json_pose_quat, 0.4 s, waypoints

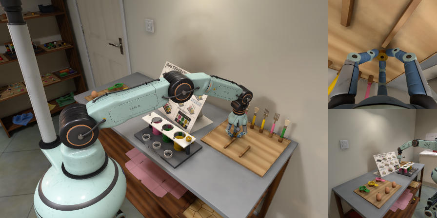R 665 -252 852, 10 0 -99, 0 100 0, 21, tips 0 -18 147, 16 9 146, -16 9 147. Base. Camera -199 -613 1596, 58 60 -55, 71 -70 -2
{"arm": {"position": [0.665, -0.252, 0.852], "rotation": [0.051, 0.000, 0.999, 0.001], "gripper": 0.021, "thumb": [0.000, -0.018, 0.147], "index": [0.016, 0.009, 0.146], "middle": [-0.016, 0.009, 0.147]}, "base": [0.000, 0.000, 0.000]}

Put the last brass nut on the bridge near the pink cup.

{"arm": {"position": [0.612, -0.173, 0.976], "rotation": [0.054, -0.126, 0.990, 0.009], "gripper": 0.007, "thumb": [0.000, -0.007, 0.142], "index": [0.003, 0.002, 0.140], "middle": [-0.002, 0.001, 0.139]}}
